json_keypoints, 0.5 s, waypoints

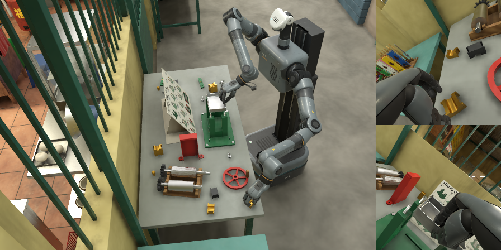R 479 88 221, 33 -5 -94, 93 -14 33, 0, tips 17 38 123, 24 52 125, 6 50 124, -13 48 121. L 602 636 60, 1 0 -100, -96 -26 -1, 48, tips 17 -14 123, 27 -79 124, 6 -79 124, -13 -40 67. Base. Camera 1110 1358 1547, -20 -65 -73, -92 38 -9
{"right": {"points": [439.4, 93.3, 334.4, 469.5, 89.0, 217.9, 488.2, 86.2, 224.6], "thumb": [16.9, 37.8, 122.6], "index": [23.9, 51.9, 125.1], "middle": [5.6, 50.0, 124.0], "ring": [-12.6, 47.7, 121.0]}, "left": {"points": [601.4, 636.4, 180.0, 569.5, 627.3, 59.7, 635.4, 645.4, 60.3], "thumb": [17.1, -14.4, 123.5], "index": [26.5, -79.3, 124.4], "middle": [5.6, -79.1, 124.1], "ring": [-13.1, -40.4, 66.6]}, "base": [0.0, 0.0, 0.000]}

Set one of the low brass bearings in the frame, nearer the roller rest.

{"right": {"points": [444.1, 90.5, 219.5, 470.8, 88.2, 102.2, 489.7, 85.3, 108.2], "thumb": [22.0, 70.7, 105.0], "index": [21.9, 28.0, 112.9], "middle": [5.6, 40.3, 118.7], "ring": [-12.6, 42.0, 118.2]}, "left": {"points": [601.3, 636.4, 179.9, 569.2, 627.3, 59.7, 635.5, 645.4, 60.2], "thumb": [17.1, -14.1, 123.5], "index": [26.3, -79.4, 124.4], "middle": [5.6, -79.3, 124.2], "ring": [-13.1, -40.3, 65.9]}}
